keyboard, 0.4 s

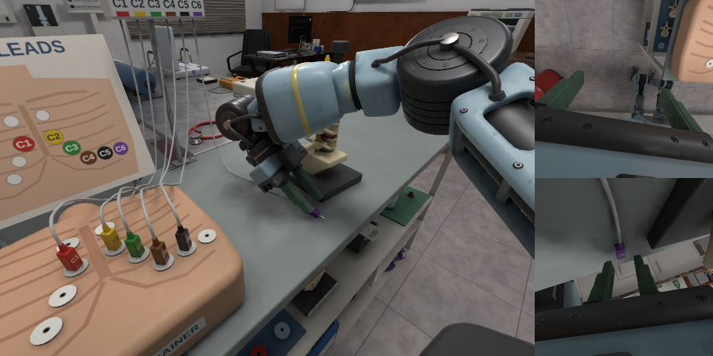R 85 303 377, 65 69 -31, 57 -17 80, 30. L -420 50 -54, 0 100 0, 84 0 54, 110. Base. Head -32 33. Camera 337, 0 55 83, 100 0 0

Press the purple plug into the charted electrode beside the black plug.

R> f12
